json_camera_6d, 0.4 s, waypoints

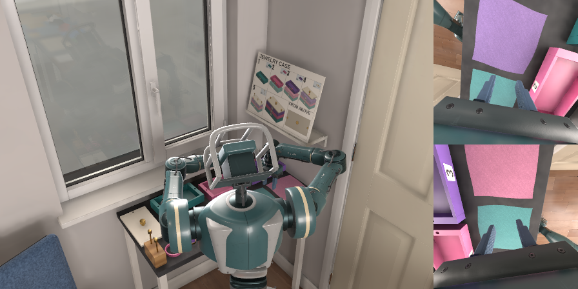R 252 191 1899, 1 85 52, 72 35 -59, 44. L 107 227 1840, 1 85 52, -58 -42 70, 42. Base. Camera 1240, -2 -85 -52
{"right": {"position": [0.252, 0.191, 1.899], "rotation": [0.691, -0.384, 0.613, 0.723, 0.351, -0.595], "gripper": 0.044}, "left": {"position": [0.107, 0.227, 1.840], "rotation": [-0.816, 0.312, -0.487, -0.578, -0.419, 0.700], "gripper": 0.042}, "base": [0.000, 0.000, 0.000]}

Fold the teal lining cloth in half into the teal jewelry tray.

{"right": {"position": [0.256, 0.202, 1.912], "rotation": [0.839, -0.292, 0.460, 0.544, 0.425, -0.723], "gripper": 0.040}, "left": {"position": [0.137, 0.240, 1.858], "rotation": [-0.849, 0.287, -0.443, -0.527, -0.436, 0.729], "gripper": 0.042}, "base": [0.000, 0.000, 0.000]}
